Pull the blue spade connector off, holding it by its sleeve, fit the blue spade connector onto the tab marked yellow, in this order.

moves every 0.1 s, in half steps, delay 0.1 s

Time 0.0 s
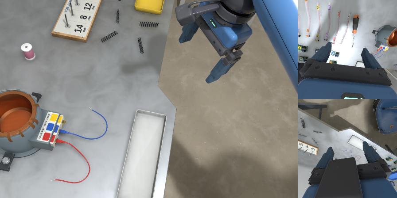C560 R536615343485599504550511414094e589585280 L447615246490599512507489599094e513582192

hold
R500506500 L500506500
R500520500e500518500 L500520500e500518500
R500534500e500536500 L500534500e500536500
R500542498e500544500 L500540500e500544500
R500536500e500542500 L500536500e500542500
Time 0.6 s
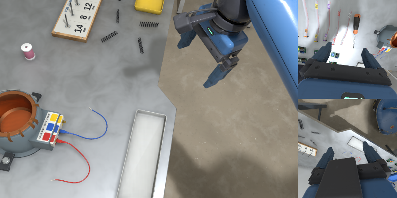C560 R536621343485599504550511414094e589588280 L447621246490599512507489599094e513586192

R500524500e500530502 L500524500e500530500
hold
hold
L502500498
hold
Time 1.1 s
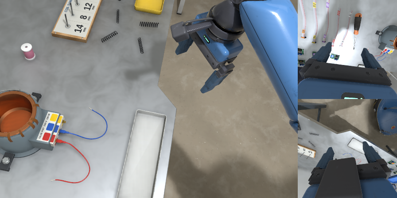C560 R536625343485599504550511414094e589595280 L447625246490599512507489599094e512592192

hold
R492500496502490504490
R479500491507478510480
R463500484511462515500
R447500479515448521470
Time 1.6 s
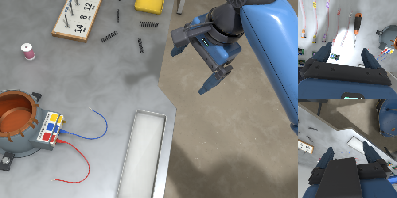C560 R533625341480598505559516421094e590595279 L447625246490599512507489599094e513592192

R437500475523436523500
R430500472529432522474
R428502472531430520500
R428504472533430518491
R428504470537432516500
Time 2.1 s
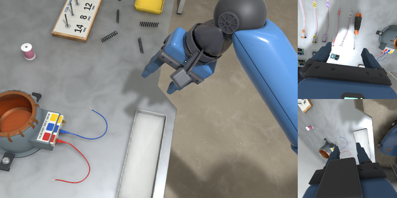C560 R515626334457590508587543476048e591597274 L447625246490599512507489599094e513592192

R430506470541434514490
R432508470541436510500
R432510470542438506490
R430510472542440504500
R432512472542440502490
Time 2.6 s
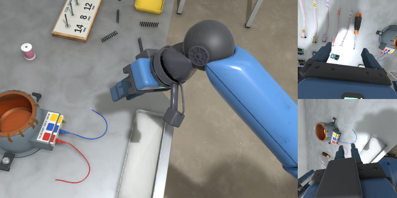C560 R495628326444582510575546547025e589597270 L447625246490599512507489599094e513592192

R434514472544442500500
R436516471542444498500
R442514473538450496500
R449514475536456496500
R457512478530462496500
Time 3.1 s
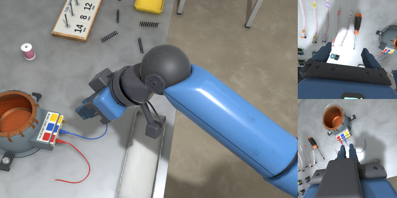C560 R478632319440579511539517590015e581595271 L447625246490599512507489599094e513592192

R467510484522470497500
R477506489516480499500
R486504493510486499500
R492502496
R496500498502498500500
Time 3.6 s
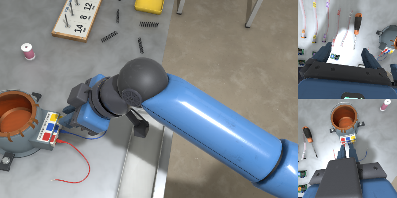C560 R470634315439579510518501598015e576593271 L447625246490599512507489599094e513592192

hold
hold
R502500500500500500500
hold
R500498500
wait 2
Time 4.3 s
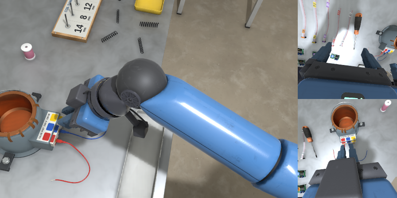C560 R470635315439579511517500599015e576593271 L447625246490599512507489599094e513592192

hold
R500512500
R498524502
R498536504
R496542504
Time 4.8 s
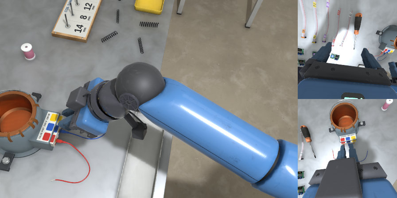C560 R470638315439579511517500599015e576593271 L447625246490599512507489599094e513592192

R496546502500502500500
R494544502
R494540502
R494536500
R494532500
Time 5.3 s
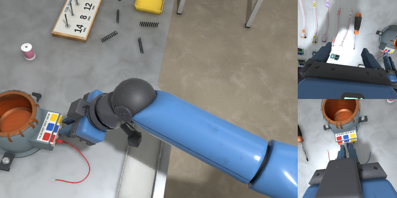C560 R468650316439579511518500598015e573591272 L447625246490599512507489599094e513592192

R494528500
R494522500
R496516500
R498512502
R500508500
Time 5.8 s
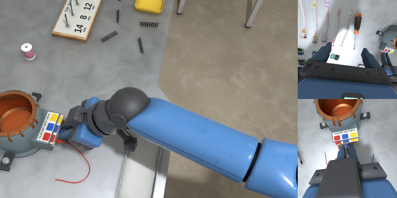C560 R466657316439579511518500598015e570590273 L447625246490599512507489599094e513592192

hold
hold
R500498500500500500485
hold
hold
R500500500
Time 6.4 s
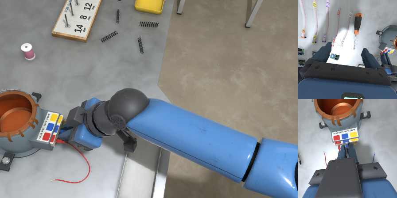C560 R466658316439579511518500598007e570589274 L447625246490599512507489599094e513592192

hold
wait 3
R504502500500500498500
R508502500
R512504497500496498500
R514504497500494498500
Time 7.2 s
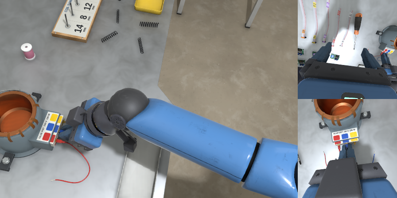C560 R466658316439579511518500598007e570589274 L447625246490599512507489599094e513592192

R516504497500502498500
R518504495500510498500
R520504495498502496500
R522506495498492496500
R524506495
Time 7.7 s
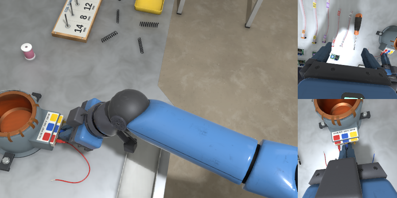C560 R466658316439579511517500598007e571590273 L446626246490599512507489599094e512592192

R526506495498502496500
R526504495498504496500
R522500497500502498500
R506494500
hold
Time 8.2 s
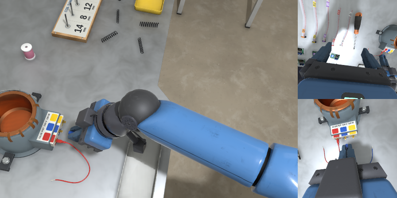C560 R472658316440579511518500598007e574592272 L447625246489599512507489599094e513592192

hold
hold
R500498498500500502500
R502498500
R502498504
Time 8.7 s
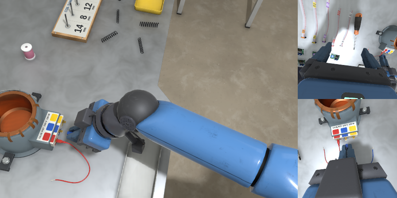C560 R471658315439579511518500598007e574592272 L447625246490599512507489599094e513592192

R503500512
R499500518
R497500522
R495500522
R495500518
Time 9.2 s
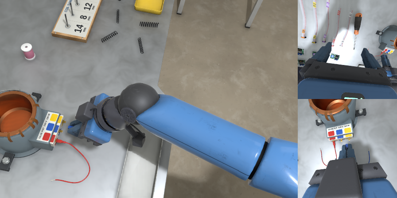C560 R471658320439579511518500598007e573591274 L447625246490599512507489599094e513592192

R497498512
hold
hold
hold
R496500498
R494500498
